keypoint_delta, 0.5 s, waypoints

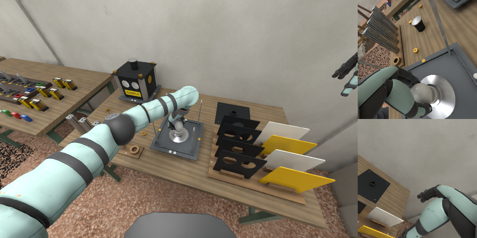R 430 188 300, 0 100 0, 53 0 85, 81, tips 13 -10 103, 18 89 104, 3 90 105. L -4 517 426, 30 95 4, 94 -31 15, 37, tips 13 -14 104, 18 -64 105, 3 -63 105. Base. Head 2 42. Camera 1394, 0 74 67, 100 1 0

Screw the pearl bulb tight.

R500500500 L501498495502499518493502503t500503500i500497500m500497500 B500500500 E501500
